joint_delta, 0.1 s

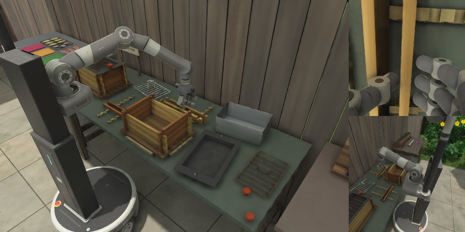R joints 11 73 -44 68 33 68 -73, 622 -384 69, 0 1 -100, 99 -12 0, 21, tips 0 -23 176, 30 22 178, 0 22 179, -30 21 178. Torso joints 827. Base. Camera -533 -1165 1016, 64 49 -59, 58 -81 -4

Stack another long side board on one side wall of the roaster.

R500500500500500500500489t500505500i500494499m500494499r500495500 B500500500
